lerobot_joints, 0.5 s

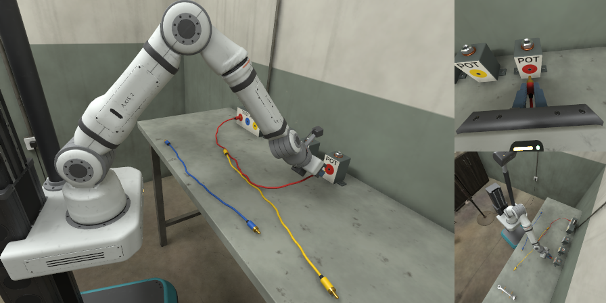R joints 9 34 108 -59 -23 -139, 733 -26 54, 75 22 -62, 28 -96 0, 14. Torso joints 446. Base. Camera 242 -630 494, 25 85 -47, 97 -26 5
{"j1.pos": 8.5, "j2.pos": 34.5, "j3.pos": 108.5, "j4.pos": -59.4, "j5.pos": -22.7, "j6.pos": -138.7, "grip.pos": 13, "t1.pos": 446.3, "forward.pos": 0.0, "left.pos": 0.0, "turn_left.pos": 0.0}

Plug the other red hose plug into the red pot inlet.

{"j1.pos": 7.5, "j2.pos": 36.4, "j3.pos": 103.5, "j4.pos": -66.7, "j5.pos": -20.0, "j6.pos": -130.2, "grip.pos": 0, "t1.pos": 446.3, "forward.pos": 0.2, "left.pos": 0.0, "turn_left.pos": 0.0}
